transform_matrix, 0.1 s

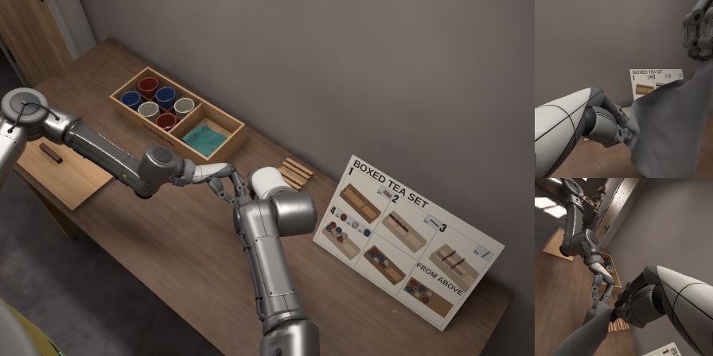R 637 -147 361, 12 19 -97, 48 85 23, 0, tips 18 47 133, 26 58 136, 6 57 134, -11 53 131. L 666 -44 211, 0 -67 -74, -98 13 -12, 0, tips 17 -44 135, 27 -56 136, 6 -53 135, -11 -52 131. Base. Camera 224 -554 1300, 41 38 -83, 66 -75 -2
right matrix: -0.872 0.476 0.115 0.637 0.490 0.850 0.194 -0.147 -0.006 0.225 -0.974 0.361; gripper: 0.000; thumb: 0.018 0.047 0.133; index: 0.026 0.058 0.136; middle: 0.006 0.057 0.134; ring: -0.011 0.053 0.131
left matrix: -0.181 -0.984 0.000 0.666 -0.728 0.134 -0.672 -0.044 0.661 -0.121 -0.741 0.211; gripper: 0.000; thumb: 0.017 -0.044 0.135; index: 0.027 -0.056 0.136; middle: 0.006 -0.053 0.135; ring: -0.011 -0.052 0.131
base: 0.000 0.000 0.000

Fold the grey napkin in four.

right matrix: -0.821 0.554 0.139 0.637 0.571 0.799 0.188 -0.145 -0.007 0.233 -0.972 0.360; gripper: 0.001; thumb: 0.019 0.057 0.129; index: 0.024 0.049 0.132; middle: 0.006 0.055 0.133
left matrix: -0.182 -0.983 0.028 0.664 -0.781 0.127 -0.611 -0.025 0.597 -0.133 -0.791 0.223; thumb: 0.019 -0.062 0.129; index: 0.023 -0.044 0.131; middle: 0.006 -0.050 0.133
